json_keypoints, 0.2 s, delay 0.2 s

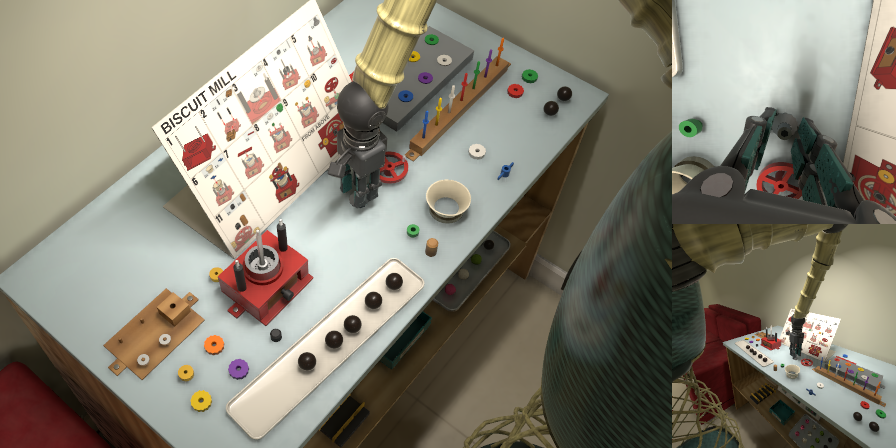R 643 -220 842, 0 0 -100, 94 -33 0, 33. Base. Camera 146 552 2062, 33 -46 -83, -81 -58 0
{"arm": {"points": [643.6, -220.7, 962.0, 618.7, -211.5, 842.0, 668.3, -229.0, 841.9]}, "base": [0.0, 0.0, 0.000]}

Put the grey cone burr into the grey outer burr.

{"arm": {"points": [643.0, -220.4, 955.9, 618.7, -211.9, 835.8, 668.3, -229.3, 836.0]}}
